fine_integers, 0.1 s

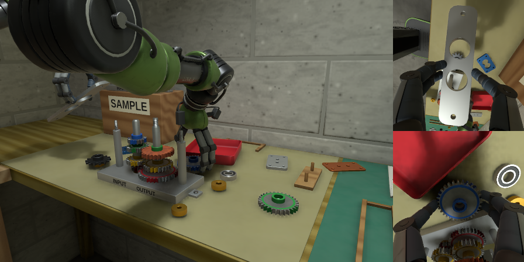R 539 -113 28, 0 0 -100, -31 -95 0, 76, tips 0 -46 145, 12 46 147, -12 48 147. L 432 175 189, -2 -4 -100, 98 17 -3, 47, tips 0 32 145, 12 -30 146, -12 -34 146. Base. Camera -14 -484 286, 81 53 -26, 54 -84 -2
53898,-11264,2834,31007,-4960,-32,7571,0,-4581,14517,1152,4628,14679,-1152,4772,14668,43238,17549,18933,20108,23988,-683,4703,0,3206,14456,1151,-2973,14611,-1152,-3441,14614,0,0,0

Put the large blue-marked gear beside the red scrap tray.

53858,-11262,2364,31004,-4971,12,6737,0,-4682,14517,1151,4728,14679,-1152,4871,14668,43188,17555,19017,20136,23961,-682,3164,0,644,13725,1151,-1372,14119,-1152,-697,13767,18,26,5
